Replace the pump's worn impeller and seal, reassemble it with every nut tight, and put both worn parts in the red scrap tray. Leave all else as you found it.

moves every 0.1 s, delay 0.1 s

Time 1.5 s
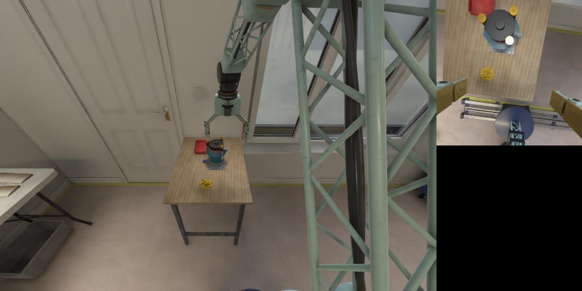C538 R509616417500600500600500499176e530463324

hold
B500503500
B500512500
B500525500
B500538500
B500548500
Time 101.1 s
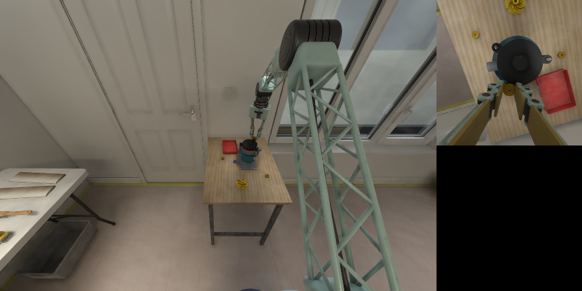C538 R566650474500600500409500541027e559506373

R500497500
hold
hold
R500490500
R498480500500501500500
R486474495500503500500
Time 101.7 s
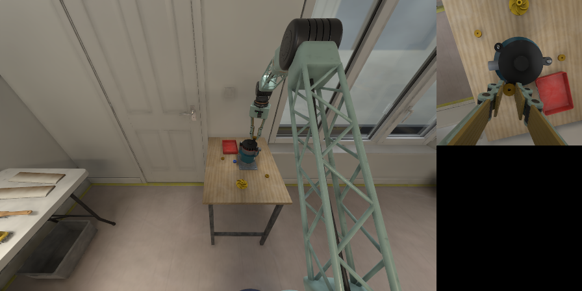C538 R566648474500600500408500539027e559505372

R471479490499506500500
R454487484499508499500
R443495480499509500500
R437500479499509500500
R437500478499509501500
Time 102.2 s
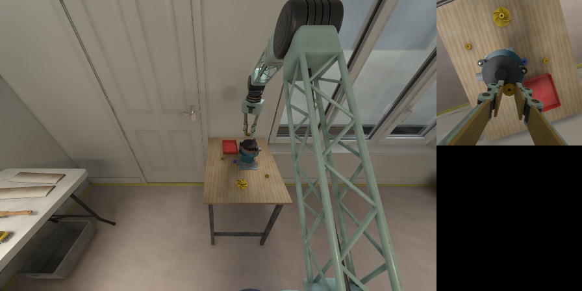C538 R549640469501600500413500549027e549497366

R438502478499510501500
R440507479499510501500
R444520481499511501500
R451535483499512502500
R465550488500512502500
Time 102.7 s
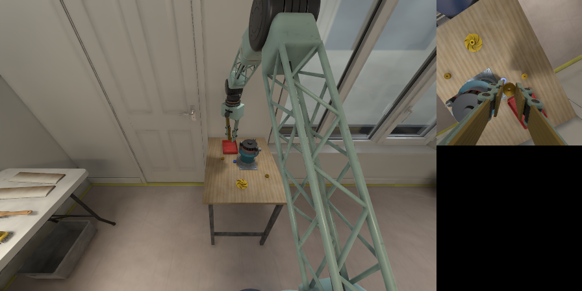C538 R518643458502600500423501564027e531493361

R479558493500511502500
R491564497500510502500
R498566499501509501500
R501565500501509501500
R501563500501509501500
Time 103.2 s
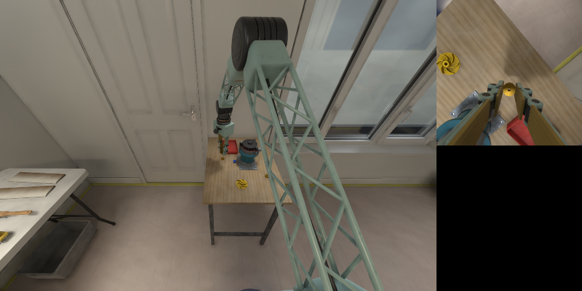C538 R507673454500600499437501578027e523507371

R501552500501507500500
R501539500501504500500
R501525500
R501517501
R501509500
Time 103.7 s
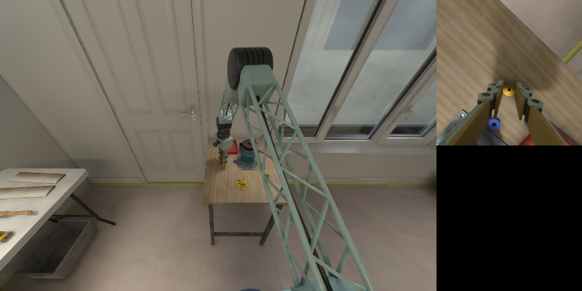C538 R507697454500600499445501584027e522522380

R501503500501500500500
hold
hold
R500500500500500500517
hold
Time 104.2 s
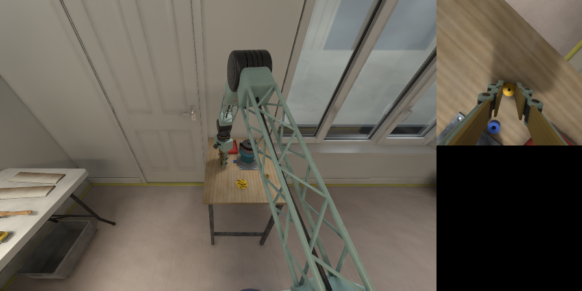C538 R507699454500600500445500584027e522523381

hold
hold
hold
hold
R500497500
R500484500
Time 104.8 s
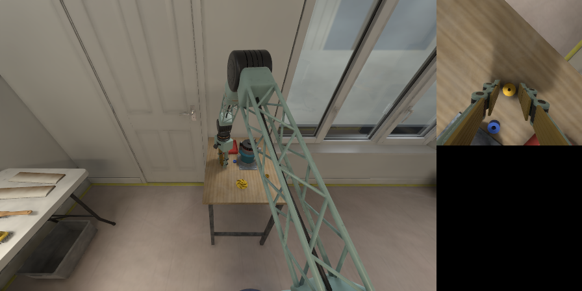C538 R507699454500600500445500584044e522523381

R500466500500501500500
R500448500500504500500
R500437501499508500500
R500432500499510500500
R502430501499511500500
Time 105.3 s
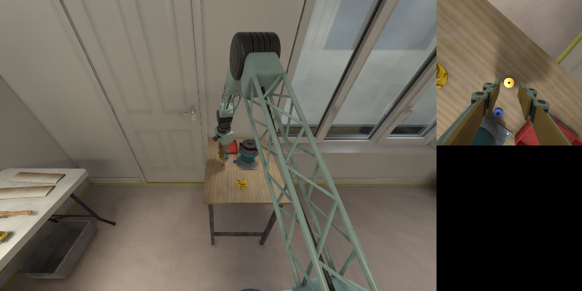C538 R507680454500600501450499587044e523511373

R510433502499513500500
R521437504498514500506
R537449506498515500500
R551463509498515500500
R563479511499514500500
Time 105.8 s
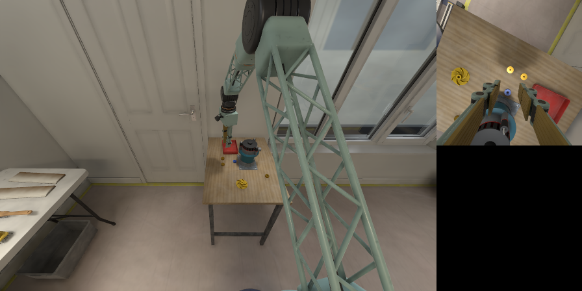C538 R515647456500600501471499596048e530493361

R568492512499513500500
R569499512499512499500
R565502512500511499500
R548510508500510499500
R530516504500508499500
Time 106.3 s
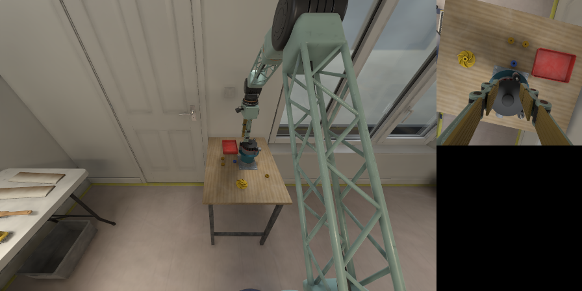C538 R548641461499600500494500600050e549493362

R512515502500504498500
hold
R500500500
hold
hold
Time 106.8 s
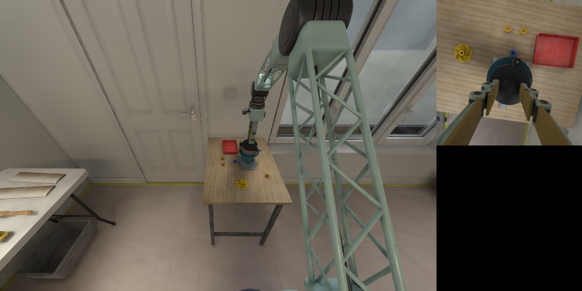C538 R556646462499600500501500600050e553496365

hold
R500507500
R500514500
R500515500
R500510500
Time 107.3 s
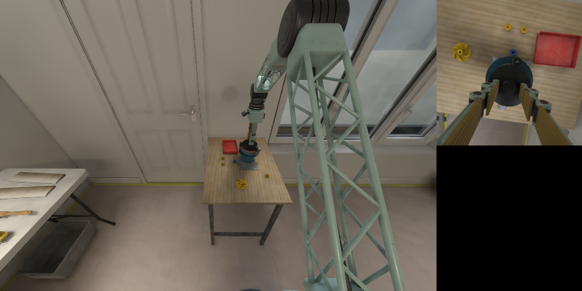C538 R556650462500600500501500600050e553497365

hold
hold
hold
R500500500500500500474
hold
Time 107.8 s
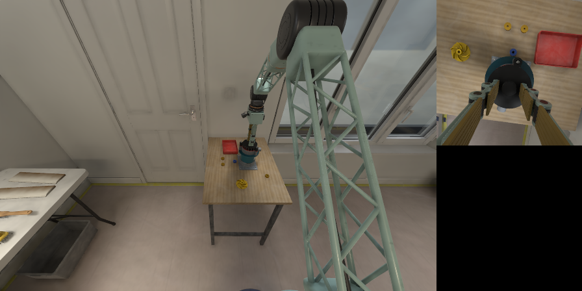C538 R556651462500600500501500600050e553498367

hold
hold
hold
hold
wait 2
R500491500
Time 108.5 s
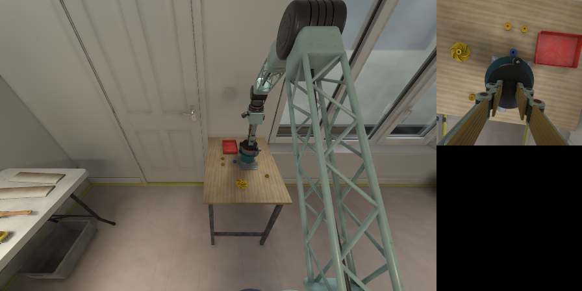C538 R556651462500600500501500600032e553498367

R500483500
R500476500
R500477500
R500477500
R500477498
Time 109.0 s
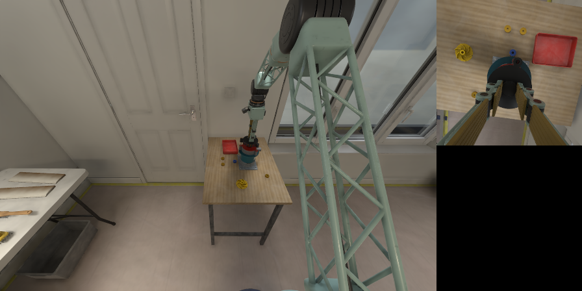C538 R556642462500600500501500600032e553495363

R503478485
R507480470
R512485452
R515494442
R516500436
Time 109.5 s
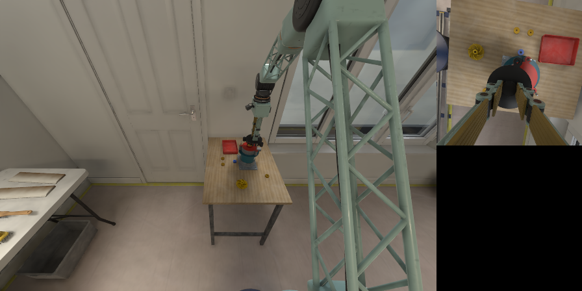C538 R559633448500600502501498600032e554483352

R516500435
R515504435
R515510436
R514522441
R513533447
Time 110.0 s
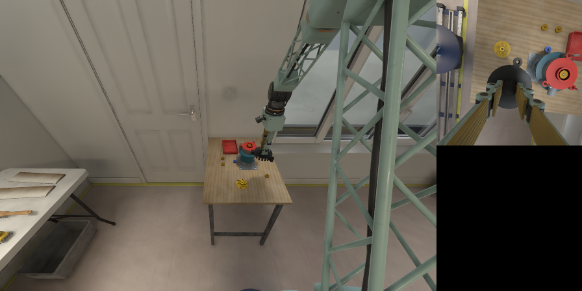C538 R567636415500600502501498600032e558468333

R510547459
R508556470
R505563483
R502565492
R500564497
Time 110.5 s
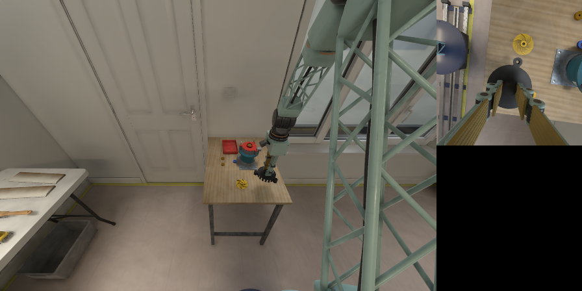C538 R571663399499600499501501600032e563473340

R500561499
R500549500
R500538501
R499525500
R499517500
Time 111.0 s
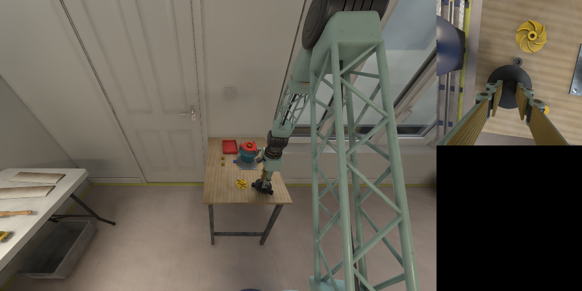C538 R571689398500600499501501600032e566492360

R500508499
hold
hold
hold
R500500500500500500518
hold
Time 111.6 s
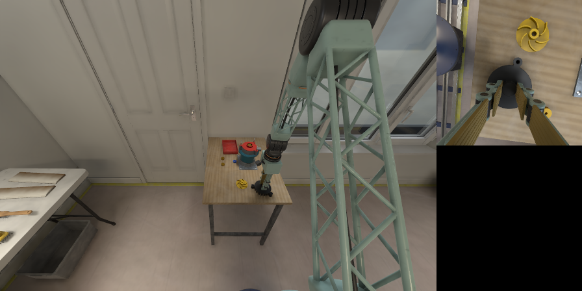C538 R571693398500600500501500600032e566495363

hold
hold
hold
hold
R500492500
R500477500
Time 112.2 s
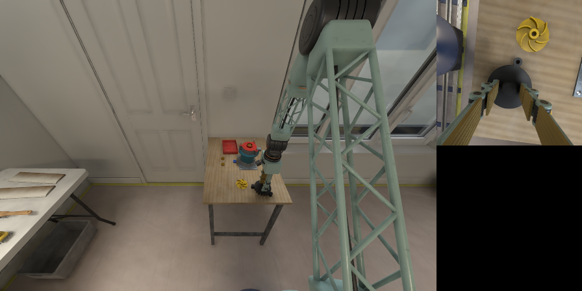C538 R571693398500600500501500600050e567495363

R500458500
R500444501
R499437504
R498435508
R495438518499500500512
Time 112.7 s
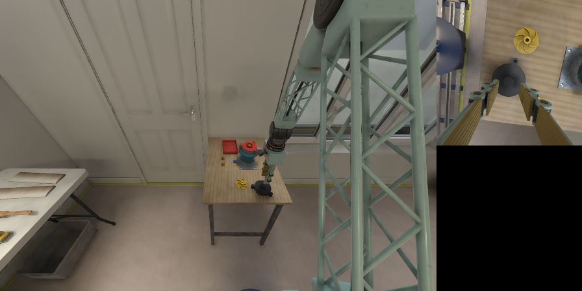C538 R571671399500600501501499600050e564480348

R493444531
R489454543
R487467554
R485480561
R484490566
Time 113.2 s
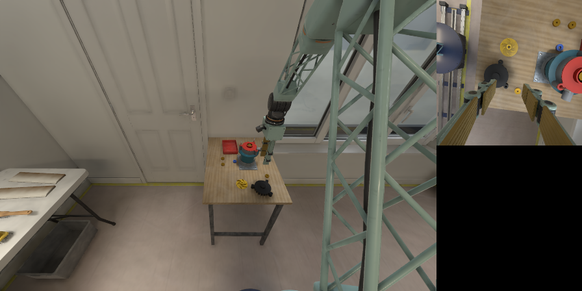C538 R567644415500600500501500600062e559471338

R485498566
R484501567
R484503566
R484506565
R488513551
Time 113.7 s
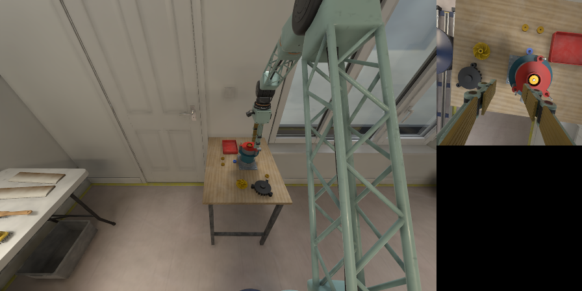C538 R559641448500600497501503600062e555486356

R493523529
R498523510
hold
R500504501
hold
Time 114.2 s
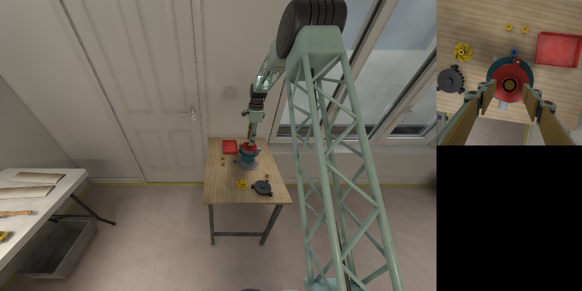C538 R556649462500600498501502600062e553498366

hold
hold
R500507500
R500515500
R500519500
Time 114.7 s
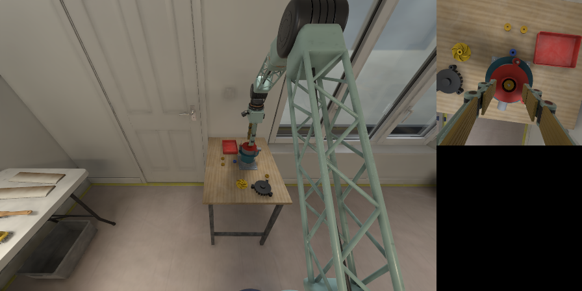C538 R556650463500600500501500600062e553498366

R500516500
R500512499
R500509500
R500504500
hold
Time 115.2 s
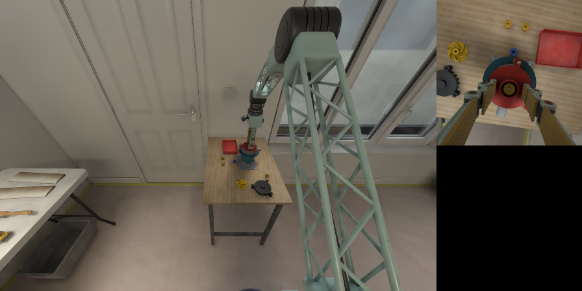C538 R556657462500600500501500600062e553501369

R500500500500500500474
hold
hold
hold
hold
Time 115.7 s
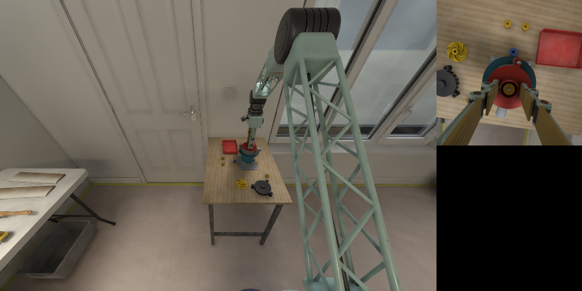C538 R556658463500600500501500600045e553501369

hold
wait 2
R500491500
R500482500
R500475499
R500476500
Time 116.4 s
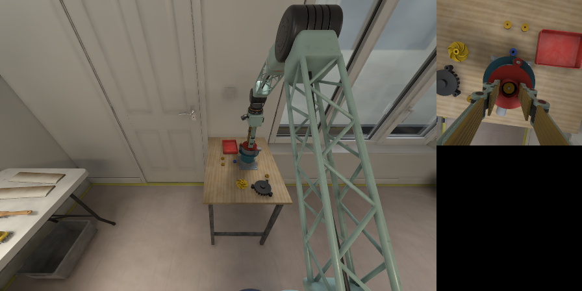C538 R556654463500600500501500600045e553500368

R500476500
R499475498500502500500
R490477489500509500500
R478478478500516500500
R466486464499521500500
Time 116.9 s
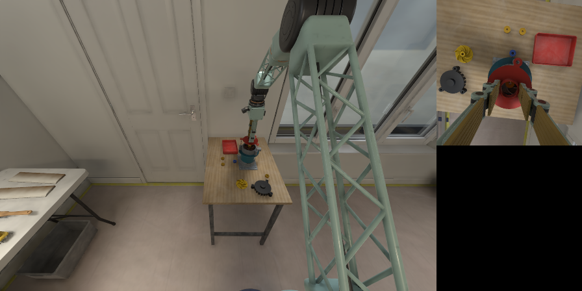C538 R554642461500600500506500600045e552493362

R458494455499523500500
R454500451499524500500
R453500451498524500500
R454500452497524501500
R454500452497524501500
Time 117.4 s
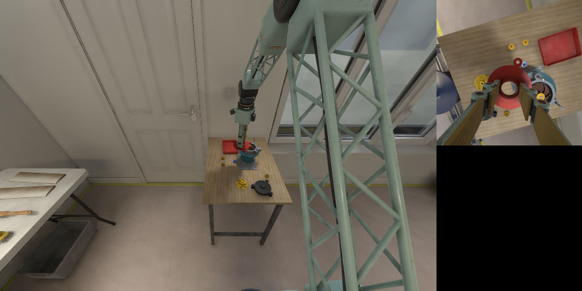C538 R534638439501600502546497589045e540478347

R454504452498525502500
R455509452498526501500
R458521455498529501500
R462533460498531501500
R470547468498532502500
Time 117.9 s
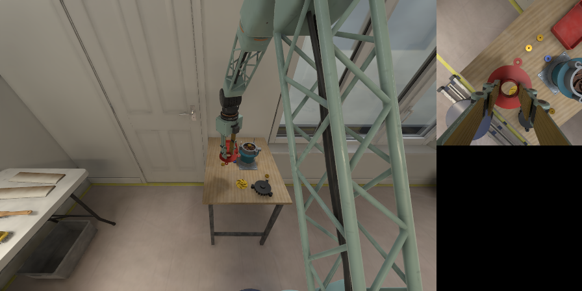C538 R511642415501600501581498558045e527471336

R478556476499531502500
R487564487499529502500
R493566494500527501500
R498567498500524501500
R499563499501522501500
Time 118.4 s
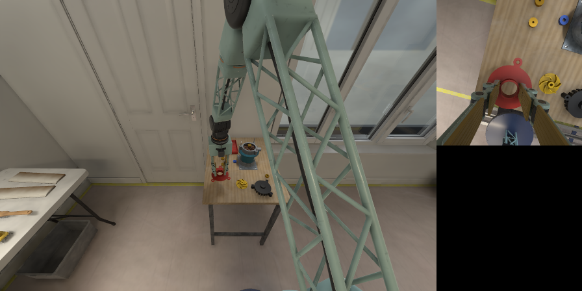C538 R500671404501600499600499508045e516484348

R500552500501517501500
R500539501501511500500
R501526501501505500500
R500518500
R500509500
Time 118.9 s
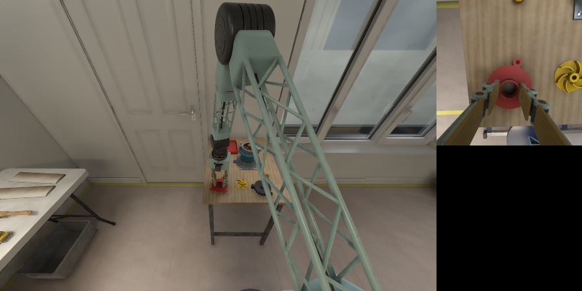C538 R500695404500600499598499482045e512501363

R500503500
hold
hold
R500500500500500500517
hold
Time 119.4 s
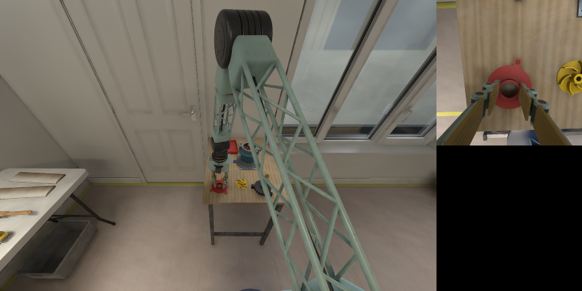C538 R500698404500600500598500482045e512503365

hold
hold
R500498500
R500485500
R500468500500502500500
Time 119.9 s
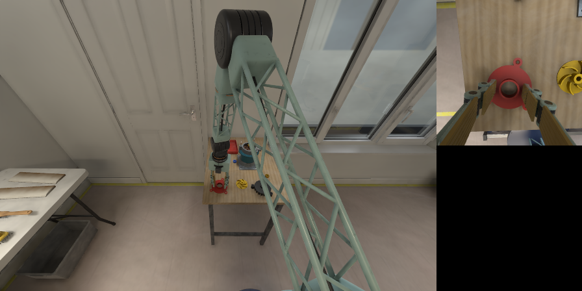C538 R500698404500600500598500482062e512503364

R500450500500513500500
R500440501500526500500
R502435501499534500500
R504434504499538500500
R509440510499540500500
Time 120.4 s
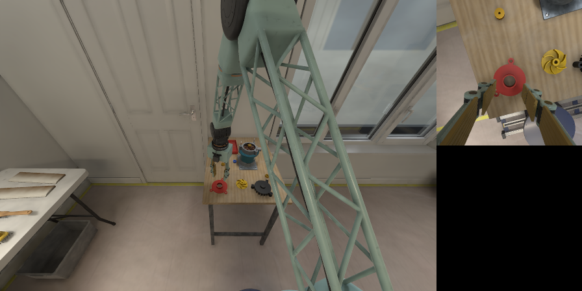C538 R500673404500600501588501453062e517484349

R515446516499541500479
R522456523498541500500
R528464529498541500500
R534475537499541500500
R540483543500541499500
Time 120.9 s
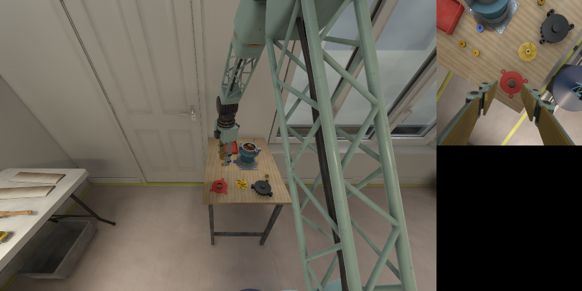C538 R509646413499600500535500406052e527473338

R544492547500540499500
R547497549500538499500
R548501549501537499500
R548502550501536498500
R547502550501536498500
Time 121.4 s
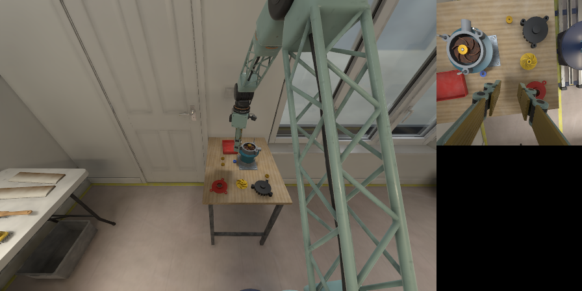C538 R531641436499600499467498406041e540480348

R547503550502537498500
R545507547502537498500
R540513541502536499500
R525523527502530499500
R510528510502521498500
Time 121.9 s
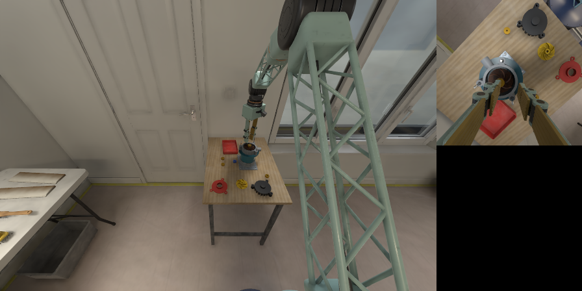C538 R553643460499600498416498445041e552494363

R501520501503511498500
hold
hold
hold
hold
